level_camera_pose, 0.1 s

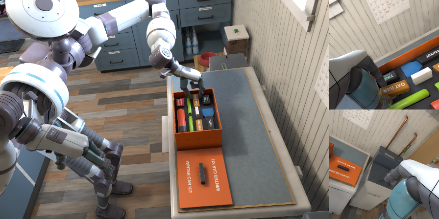R -299 601 427, 0 100 -1, 98 0 -19, 119, tips 21 -14 152, 30 130 154, 6 130 155. L 34 889 1003, 12 98 -12, -99 12 -1, 12, tips 22 -34 153, 23 -79 155, 9 -54 83. Base. Camera 1018, -9 69 72, 99 13 0
R425650357500600499598500481119t500500500i500500500m500500500 L509722501512598488401512499012t500500500i500500500m500500500 B500500500

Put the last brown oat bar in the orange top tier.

L508722501512598488401512499013t500501500i500499500
